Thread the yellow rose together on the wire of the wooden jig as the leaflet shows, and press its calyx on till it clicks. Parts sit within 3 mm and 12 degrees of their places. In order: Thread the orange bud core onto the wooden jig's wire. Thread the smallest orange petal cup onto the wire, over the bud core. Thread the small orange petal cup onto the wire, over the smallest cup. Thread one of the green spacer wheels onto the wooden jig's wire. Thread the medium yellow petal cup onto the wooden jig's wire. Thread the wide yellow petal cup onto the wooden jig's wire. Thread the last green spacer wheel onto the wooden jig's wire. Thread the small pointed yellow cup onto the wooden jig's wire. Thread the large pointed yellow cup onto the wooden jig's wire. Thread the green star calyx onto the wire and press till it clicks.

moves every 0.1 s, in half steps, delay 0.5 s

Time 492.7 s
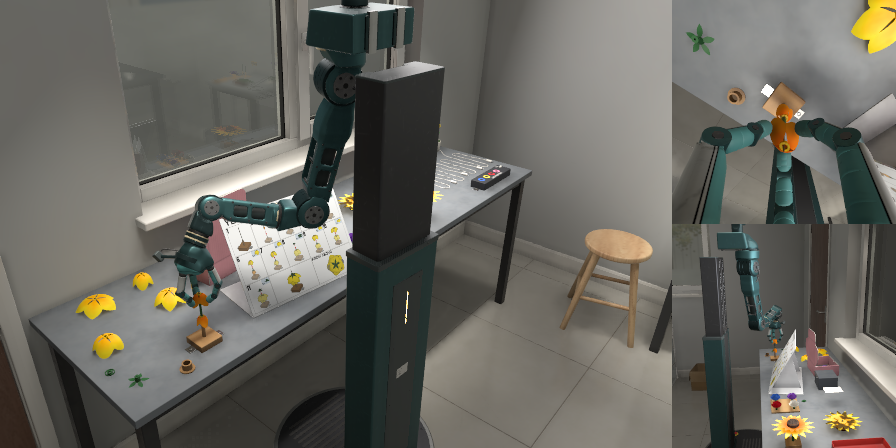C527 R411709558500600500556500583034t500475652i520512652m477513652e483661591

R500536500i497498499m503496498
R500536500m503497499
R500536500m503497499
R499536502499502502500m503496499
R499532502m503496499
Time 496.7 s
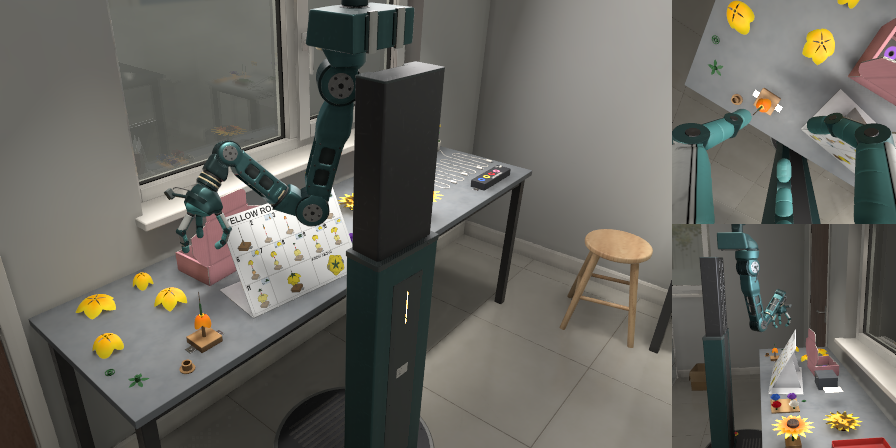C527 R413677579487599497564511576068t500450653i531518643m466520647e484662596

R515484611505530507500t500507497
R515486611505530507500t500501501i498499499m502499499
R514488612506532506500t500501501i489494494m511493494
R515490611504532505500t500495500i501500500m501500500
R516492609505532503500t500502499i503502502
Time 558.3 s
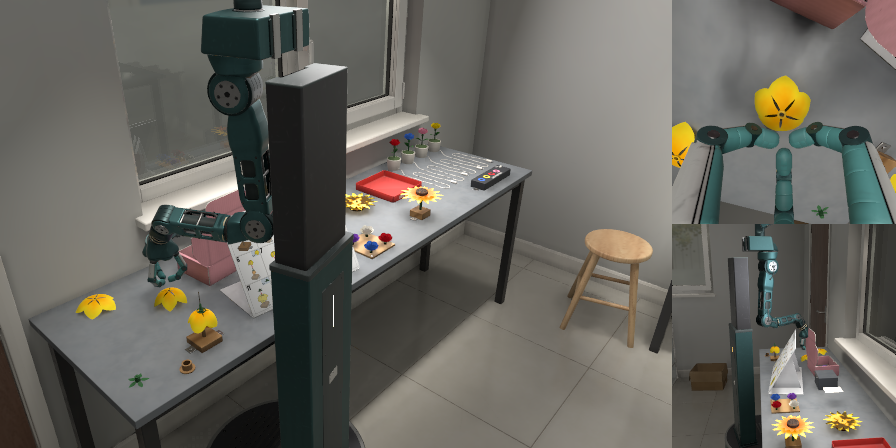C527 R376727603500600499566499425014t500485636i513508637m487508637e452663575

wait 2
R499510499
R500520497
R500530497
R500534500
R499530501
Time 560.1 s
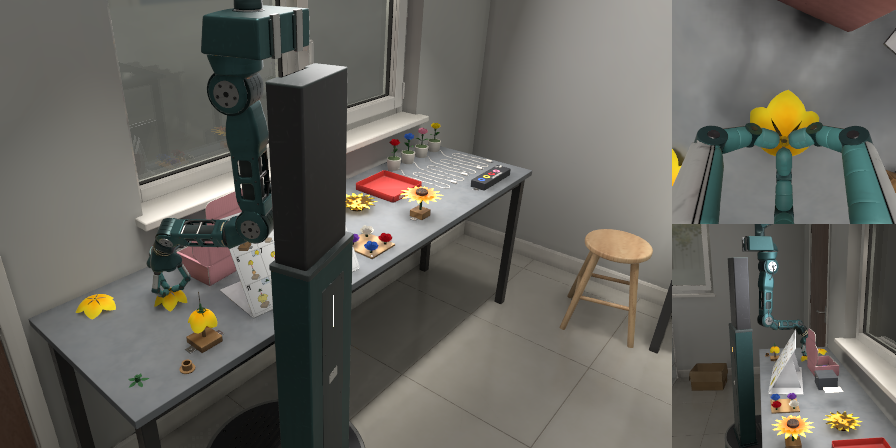C527 R376737605500600500566500425013t500486636i513507636m487507636e449663575

Rm505497496
hold
hold
R500490500
R500474500i495497497
R500448494500498500500
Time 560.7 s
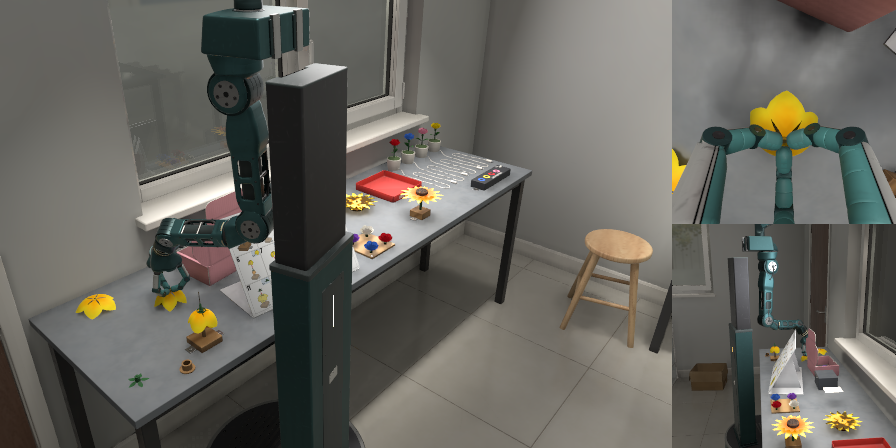C527 R376737605500600500566500425007t500489636i511506636m490506636e449663575

R503426486500494500500t500502499i496498498m503498498
R508408471500490500500
R513400452500486500500i496498497m504498497
R516404435500482500500t500503498i495497497
R519410424500480500500i495497496m505497496
R527420417499478499500
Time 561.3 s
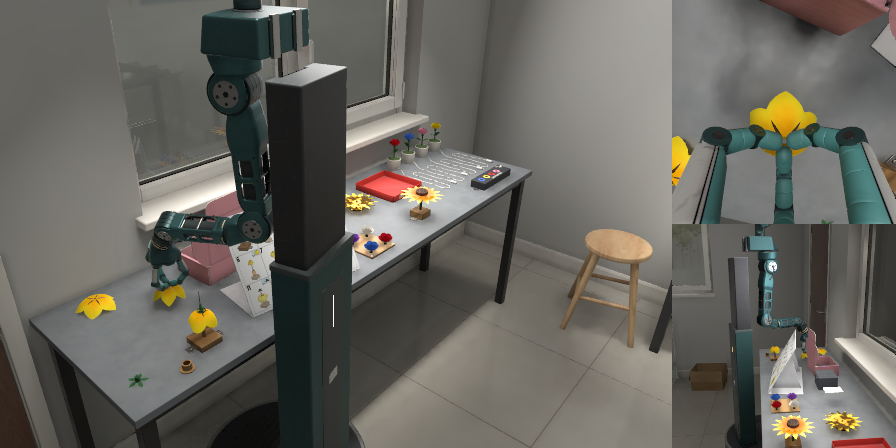C527 R376730604500600500566500425007t500489636i511506636m490506636e451663575

R537428413499478499500
R552442413499480499500
R566454413499484499500
R578472419499488499500
R584486426499490499500
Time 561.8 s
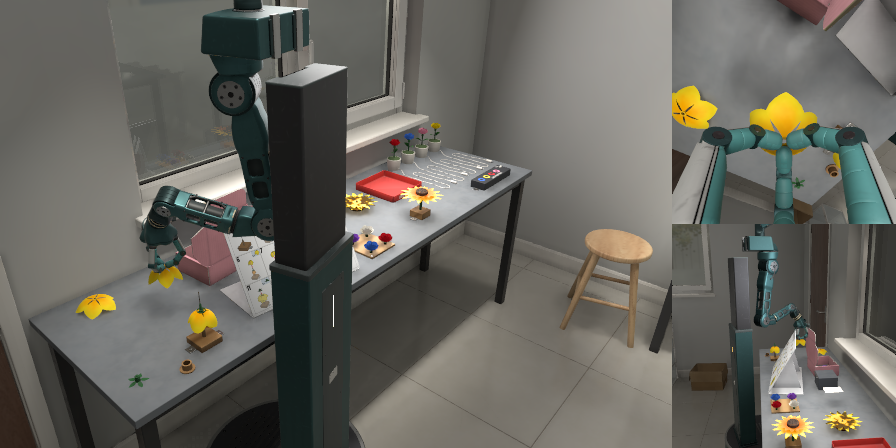C527 R380706590499600501576501435007t500489636i511506636m490506636e458662576

R586496436499494499500
R577500444
R555502462
R533504474499500499500
R517504486i496497497m504498497
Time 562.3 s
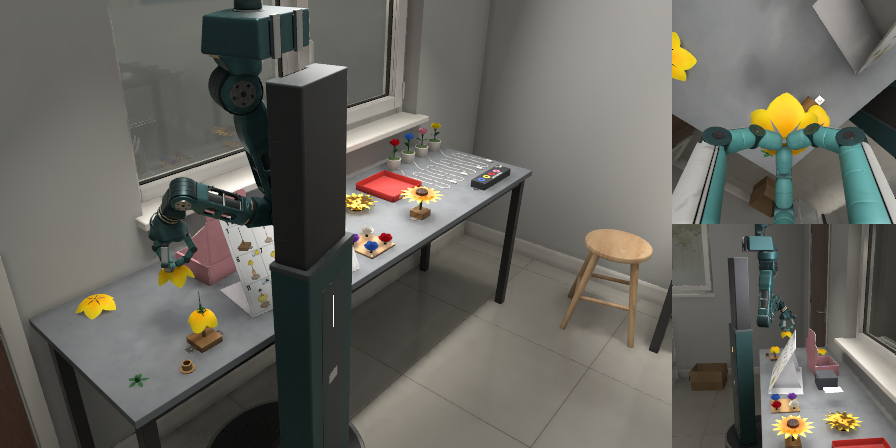C527 R396694568499600501585501447007t500489636i511506636m490506636e464660588

R507502493t500502499i497498498m503498498
hold
hold
R500500500
hold
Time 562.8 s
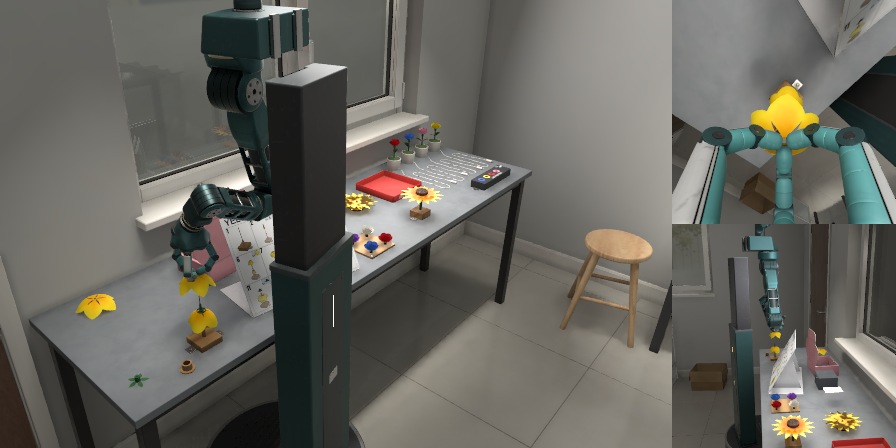C527 R411694558499600500586501449007t500489636i511506636m490506636e458658603

hold
R500508500
R500518500
R500534500
R500544500499498499500
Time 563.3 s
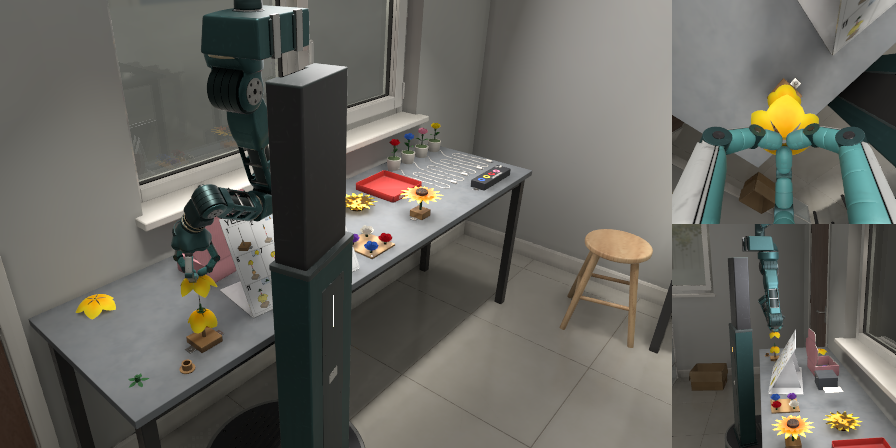C527 R411694558500600500586500449007t500489636i510506636m490506636e457658603

R501544501
R501534501
R501526499
R500520500
R500518500
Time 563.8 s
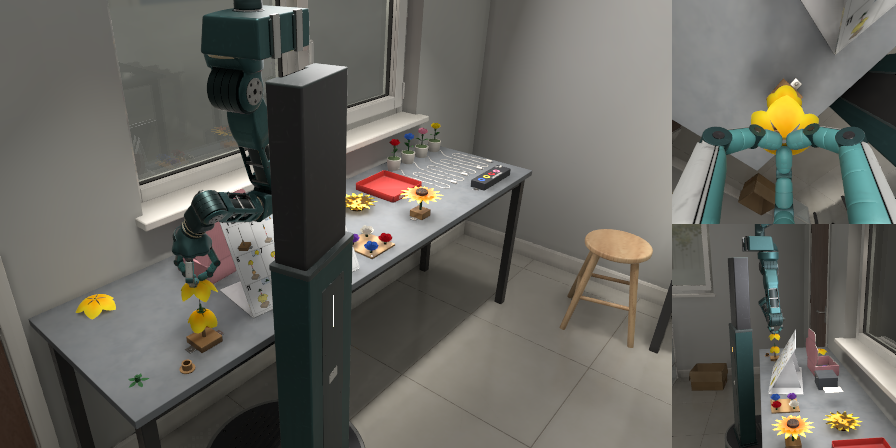C527 R411699558500600500586500449007t500489636i510506636m490506636e457658604

R500514500
R500510500
R500504500
hold
hold
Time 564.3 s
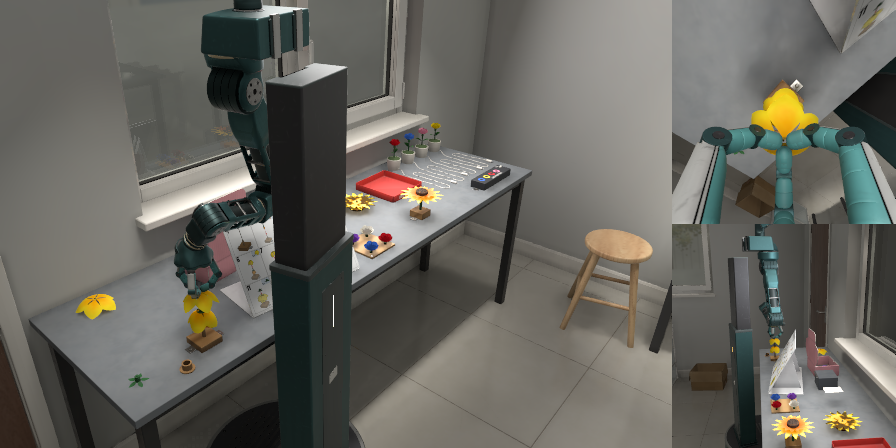C527 R411706558501600500587499450007t500489636i510506636m490506636e459657606

R497508500501500501500
R499518501
R500528500
R500534500
R500534500
R500532500
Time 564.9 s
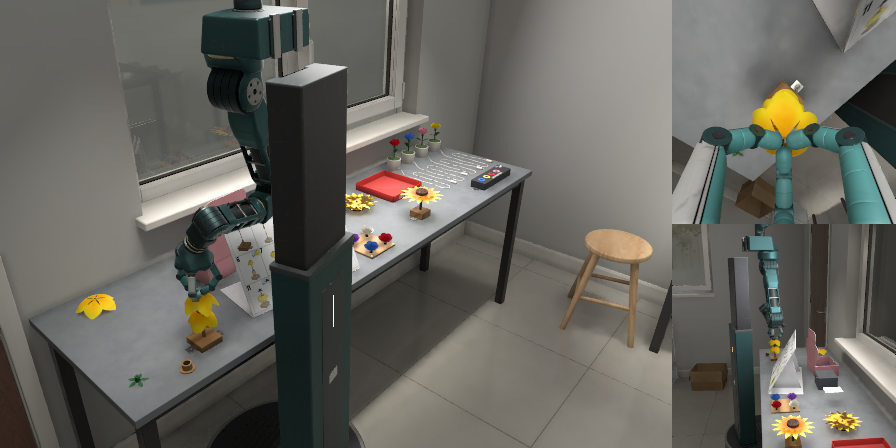C527 R411708558500600500587500450007t500489636i510506636m490506636e459657606

R500526500
R500520500t500502498i498498498m502498498
Rt500501499i499499499m501499499
Rt500499500i501500500m499500500
R500500500t500498500i501501500m499501500
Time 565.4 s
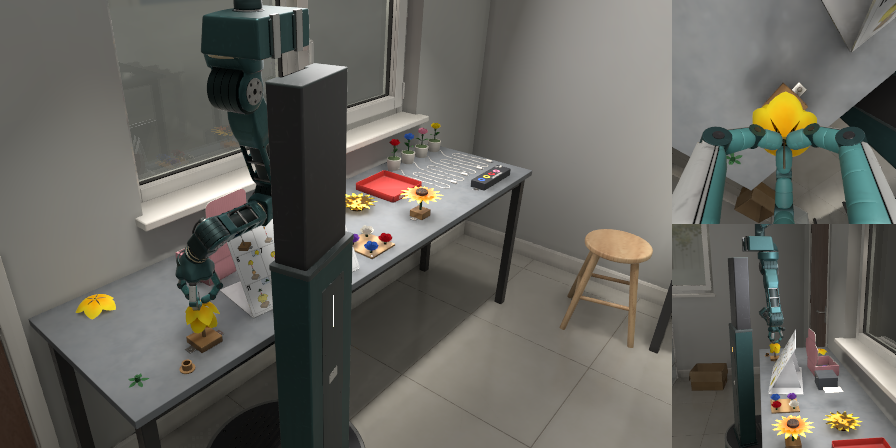C527 R411716558500600500587500450007t500489636i510506636m490506636e459657606

Rt500497500i502501500m498501500
Rt500494500i506503500m494503500
Rt500494500
hold
hold
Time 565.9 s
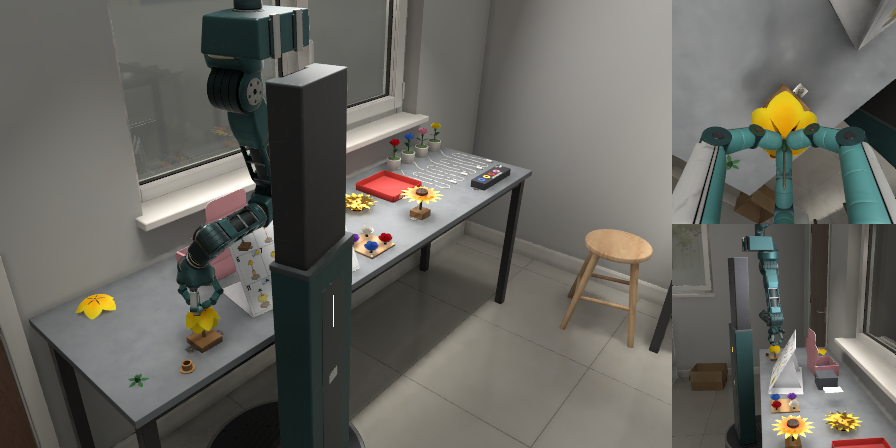C527 R411719558500600500587500450008t500488636i511506636m490506636e459657606

hold
hold
hold
R500490500
R500476500t500503500i498499500m502499500
R500454500t500503499i496498498m503498498
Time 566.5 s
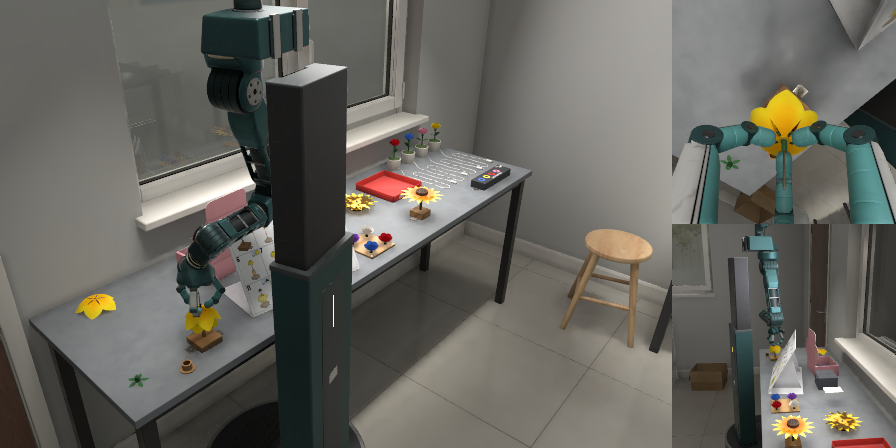C527 R411719558500600500587500450021t500481636i517510636m484509636e459657606

R499436501t500510494i487492491m513493491
R496432501499502501500t500501499i498499499m502499499
R491440503498502504500t500507496i491495494m509495494
R480456508497500508500t500497504i505503505m495503505
R461472514495500513500
R440490524494502520500
R424504530493504528500
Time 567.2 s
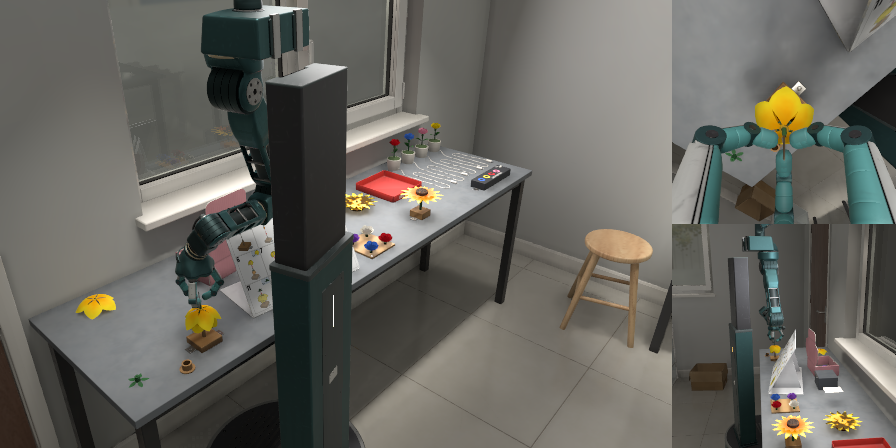C527 R411711558500600500587500450011t500486634i511507634m489507633e459657606

R414516534496506531500
R411524534498508532500
R407530535499510531500
R404536535499510528500
R403538536501510521500
